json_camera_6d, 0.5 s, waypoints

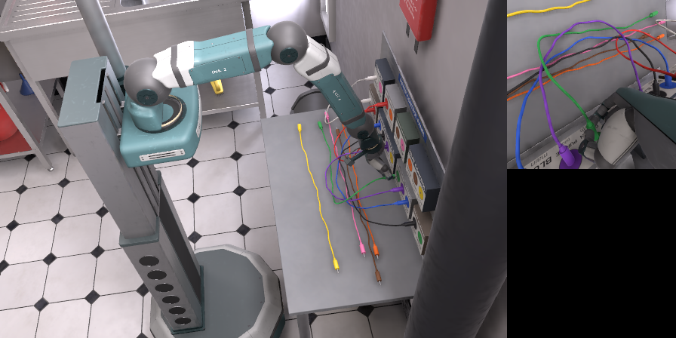R 411 32 1543, 63 77 11, 1 -15 99, 1, tips 18 35 106, 18 57 108, 6 45 63. Camera 1359, -13 -63 -76
{"arm": {"position": [0.411, 0.032, 1.543], "rotation": [-0.777, 0.621, 0.104, 0.012, -0.151, 0.989], "gripper": 0.001, "thumb": [0.018, 0.035, 0.106], "index": [0.018, 0.057, 0.108], "middle": [0.006, 0.045, 0.063]}}

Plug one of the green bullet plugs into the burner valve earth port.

{"arm": {"position": [0.421, 0.031, 1.541], "rotation": [-0.777, 0.628, 0.041, -0.044, -0.119, 0.992], "gripper": 0.000, "thumb": [0.021, 0.060, 0.089], "index": [0.024, 0.033, 0.089], "middle": [0.006, 0.045, 0.064]}}
